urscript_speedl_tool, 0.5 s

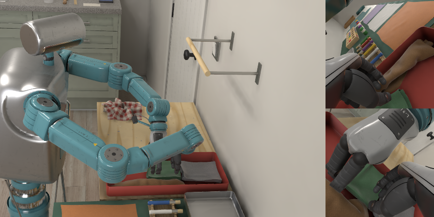R 120 957 1377, 0 100 0, -15 0 99, 17, tips 15 31 124, 21 63 125, 4 63 125. L 40 957 1366, 0 100 0, -14 1 99, 17, tips 15 -30 124, 21 -63 125, 4 -62 125. Base. Camera 1019, 3 46 89, 100 -8 0

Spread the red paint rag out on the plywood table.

speedl(in_tool([0.001, 0.000, -0.011, 0.00, 0.00, 0.00]), a=5) # right
rq_move(208) # right
set_thumb([0.000, 0.000, 0.000]) # right
set_index([0.000, 0.000, 0.000]) # right
set_middle([0.000, 0.000, 0.000]) # right
speedl(in_tool([0.000, 0.000, -0.010, 0.00, 0.00, 0.00]), a=5) # left
rq_move(209) # left
set_thumb([0.000, 0.000, 0.000]) # left
set_index([0.000, 0.000, 0.000]) # left
set_middle([0.000, 0.000, 0.000]) # left
set_base([0.000, 0.000, 0.000])
